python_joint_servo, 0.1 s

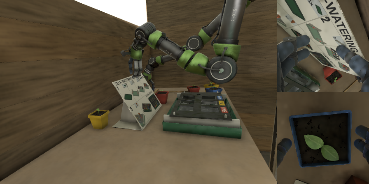R joints -4 43 35 29 -45 119, 770 -157 83, 12 -12 -98, -69 -73 0, 98, tips 0 -59 146, 12 57 147, -12 57 147. L joints 12 2 124 31 -74 148, 560 245 273, 33 -9 -94, 85 -41 34, 41, tips 0 29 145, 12 -28 147, -12 -28 147. Torso joints 736. Base. Camera 18 884 356, 61 -76 -22, -79 -61 -9
right.servo_j([-0.063, 0.757, 0.607, 0.500, -0.791, 2.074])
right.gripper.move(0.098)
right.move_thumb(0.000, -0.059, 0.146)
right.move_index(0.012, 0.057, 0.147)
right.move_middle(-0.012, 0.057, 0.147)
left.servo_j([0.208, 0.041, 2.172, 0.533, -1.296, 2.580])
left.gripper.move(0.041)
left.move_thumb(0.000, 0.029, 0.145)
left.move_index(0.012, -0.028, 0.147)
left.move_middle(-0.012, -0.028, 0.147)
torso.move(0.736)
base.move(0.000, 0.000, 0.000)

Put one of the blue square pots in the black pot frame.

right.servo_j([-0.064, 0.760, 0.608, 0.497, -0.794, 2.077])
right.gripper.move(0.076)
right.move_thumb(0.000, -0.047, 0.146)
right.move_index(0.012, 0.045, 0.147)
right.move_middle(-0.012, 0.046, 0.147)
left.move_thumb(0.000, 0.030, 0.145)
left.move_index(0.012, -0.029, 0.147)
left.move_middle(-0.012, -0.029, 0.147)
